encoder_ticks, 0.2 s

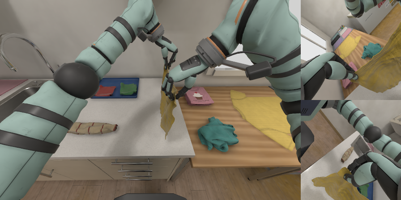R joints 86 56 -30 118 141 -104 27, 374 -73 1175, 10 0 -99, 0 100 0, 1, tips 14 35 103, 18 47 104, 3 49 104. L joints 107 16 -37 40 129 -112 -4, 562 -73 1179, 0 0 -100, 1 100 0, 0, tips 13 -36 106, 14 -44 106, 3 -37 104. Torso joints 235. Base. Head 0 35. Camera 154 -1 1365, 73 0 -68, 0 -100 0
3024,2681,1704,3386,3655,869,2351,1,14,35,103,18,47,104,3,49,104,3263,2233,1631,2507,3519,776,2003,0,13,-36,106,14,-44,106,3,-37,104,235,0,0,2048,2048,2446

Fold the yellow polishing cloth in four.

3024,2681,1704,3386,3655,869,2351,0,14,40,101,18,43,103,4,48,104,3263,2232,1631,2508,3519,776,2003,0,14,-55,99,17,-31,101,4,-34,103,235,0,0,2048,2048,2446
